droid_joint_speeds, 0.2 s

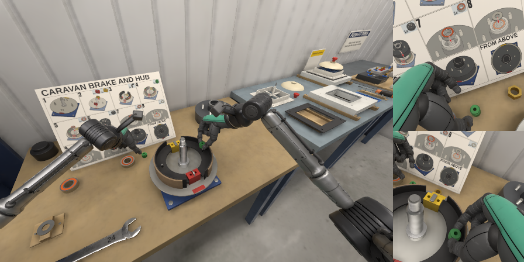R joints 41 35 -26 112 54 -80 27, 515 -95 128, -12 32 -94, 94 34 0, 6, tips 15 32 123, 16 61 124, 7 45 63, -10 43 55, -22 42 50. L joints 46 39 -44 105 25 -75 76, 591 148 64, 15 -31 -94, -91 -41 -1, 26, tips 15 -18 124, 16 -75 125, 6 -44 74, -10 -40 66, -21 -39 60. Torso joints 230. Base. Head -8 32. Camera 151 -13 491, 76 -12 -64, -14 -99 2

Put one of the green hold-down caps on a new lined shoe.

[-0.04, 0.01, 0.01, -0.01, 0.01, 0.04, -0.02, 1.00, 0.000, 0.000, 0.000, 0.000, 0.000, 0.000, 0.000, 0.000, 0.000, 0.000, 0.000, 0.000, 0.000, 0.000, 0.000, 0.00, 0.00, 0.00, 0.00, 0.00, 0.00, 0.00, 0.73, 0.000, 0.000, 0.000, 0.000, 0.000, 0.000, 0.000, 0.000, 0.000, 0.000, 0.000, 0.000, 0.000, 0.000, 0.000, 0.000, 0.000, 0.000, 0.00, 0.00, 0.00]
